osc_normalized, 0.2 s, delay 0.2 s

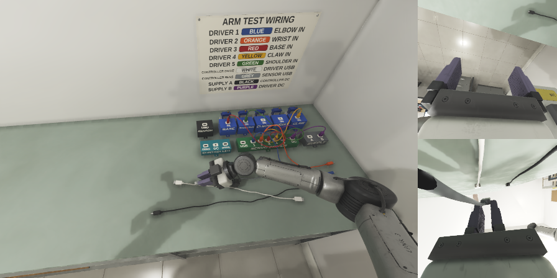R 494 -35 886, 2 87 -49, -100 1 -3, 16. L 310 366 1218, 0 0 -100, 0 -100 0, 94. Base. Head -10 52. Camera 234 -13 1471, 61 -11 -79, -17 -98 0

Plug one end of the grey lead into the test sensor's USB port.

[0.152, -0.031, 0.094, -0.234, -0.199, 0.221, 1.00, 0.000, 0.000, 0.000, 0.000, 0.000, 0.000, -1.00, 0.000, 0.000, 0.000, 0.000, 0.000]
